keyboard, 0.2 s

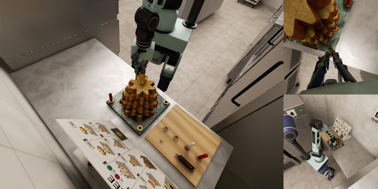R 47 520 484, 1 100 0, -99 1 16, 13. Base. Camera 608, 9 82 56, 99 -11 0

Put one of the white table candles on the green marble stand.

> z13
